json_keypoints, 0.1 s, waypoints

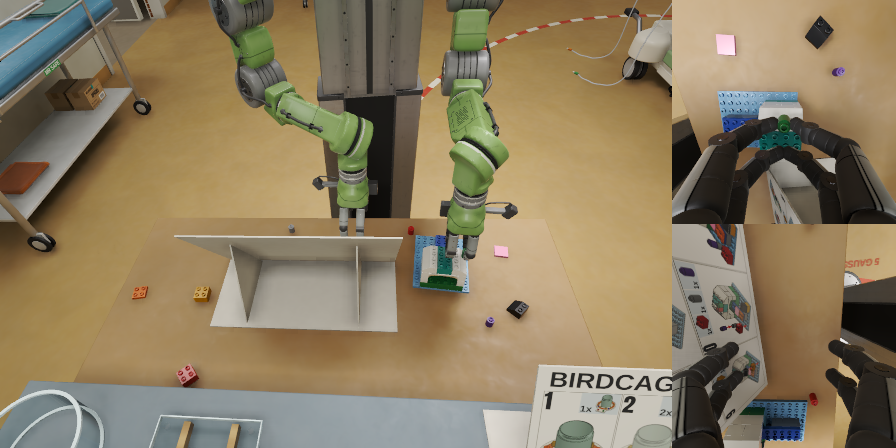R 240 -56 93, 0 0 -100, -99 14 0, 100, tips 19 -58 147, 18 58 146, -18 58 147, -18 -58 146. L 359 160 121, 0 1 -100, 98 -19 0, 10, tips 19 13 146, 18 -13 146, -18 -5 145, -18 6 145. Base. Camera 904 -57 802, -68 -5 -73, 1 100 -7
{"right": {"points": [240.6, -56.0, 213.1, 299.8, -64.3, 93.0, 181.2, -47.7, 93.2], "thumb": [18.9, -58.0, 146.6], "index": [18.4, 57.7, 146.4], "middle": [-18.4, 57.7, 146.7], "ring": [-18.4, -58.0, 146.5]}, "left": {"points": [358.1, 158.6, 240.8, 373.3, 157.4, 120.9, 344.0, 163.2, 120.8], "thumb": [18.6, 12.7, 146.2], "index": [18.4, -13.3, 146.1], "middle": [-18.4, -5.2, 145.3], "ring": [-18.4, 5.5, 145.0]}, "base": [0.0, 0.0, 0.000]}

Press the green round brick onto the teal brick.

{"right": {"points": [239.7, -55.6, 213.8, 299.6, -63.1, 94.1, 180.9, -48.0, 93.6], "thumb": [18.9, -57.8, 146.6], "index": [18.4, 57.9, 146.4], "middle": [-18.4, 57.0, 146.9], "ring": [-18.4, -57.8, 146.3]}, "left": {"points": [341.6, 139.1, 247.5, 351.0, 136.7, 127.5, 331.4, 141.0, 127.5], "thumb": [18.6, -0.5, 140.4], "index": [18.4, 5.8, 137.3], "middle": [-18.4, 11.1, 136.7], "ring": [-18.4, -9.7, 137.2]}, "base": [-0.8, -0.6, 0.000]}
